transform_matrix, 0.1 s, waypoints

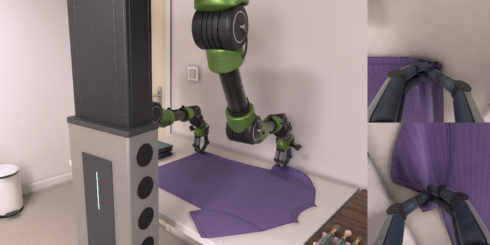R 693 -241 42, 2 -1 -100, -95 30 -2, 0, tips 0 -6 141, 12 5 143, -12 6 144. L 683 205 23, 2 -1 -100, 97 -24 2, 0, tips 0 6 141, 12 -8 144, -12 -7 144. Base. Camera -679 -651 590, 79 57 -25, 59 -81 1
right matrix: -0.298 -0.954 0.023 0.693 -0.954 0.298 -0.008 -0.241 0.001 -0.024 -1.000 0.042; gripper: 0.000; thumb: 0.000 -0.006 0.141; index: 0.012 0.005 0.143; middle: -0.012 0.006 0.144
left matrix: 0.238 0.971 0.018 0.683 0.971 -0.238 -0.005 0.205 -0.001 0.018 -1.000 0.023; gripper: 0.000; thumb: 0.000 0.006 0.141; index: 0.012 -0.008 0.144; middle: -0.012 -0.007 0.144
base: 0.000 0.000 0.000

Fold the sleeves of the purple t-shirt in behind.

right matrix: -0.297 -0.955 0.000 0.683 -0.955 0.297 -0.003 -0.240 0.003 -0.001 -1.000 0.053; thumb: 0.000 0.012 0.131; index: 0.012 -0.009 0.136; middle: -0.012 -0.008 0.137
left matrix: 0.238 0.970 0.045 0.682 0.971 -0.238 -0.007 0.205 0.004 0.045 -0.999 0.030; thumb: 0.000 -0.012 0.132; index: 0.012 0.006 0.137; middle: -0.012 0.008 0.137
base: 0.000 0.001 0.000
